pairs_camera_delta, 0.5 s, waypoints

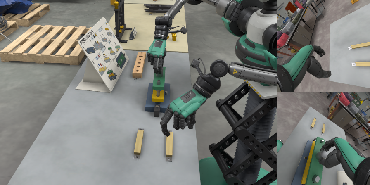R 97 -107 1397, 1 86 50, -33 48 -81, 24, tips 14 25 124, 23 64 125, 6 64 125, -10 42 56, -22 42 51. L 124 110 930, 0 86 51, 94 -17 29, 67, tips 15 -6 124, 24 -88 126, 7 -87 126, -10 -41 66, -21 -39 60. Base. Camera 782, 0 -86 -51

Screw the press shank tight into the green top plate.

R: position x=+1 y=-2 z=-1 rotation rx=+0.2 ry=-7.2 rz=-3.1 grip=+3 thumb thumb_x=+0 thumb_y=-2 thumb_z=+0 index index_x=+0 index_y=+2 index_z=+0 middle middle_x=+0 middle_y=+2 middle_z=+0 ring ring_x=+0 ring_y=+0 ring_z=+0 little little_x=+0 little_y=+0 little_z=+1 | L: position x=+1 y=+0 z=+0 thumb thumb_x=+0 thumb_y=+1 thumb_z=+0 index index_x=+0 index_y=+0 index_z=+0 middle middle_x=+0 middle_y=-1 middle_z=+0 ring ring_x=+0 ring_y=+0 ring_z=+0 little little_x=+0 little_y=+0 little_z=-1 | base forward=+0 left=+0 turn_left=+0.0
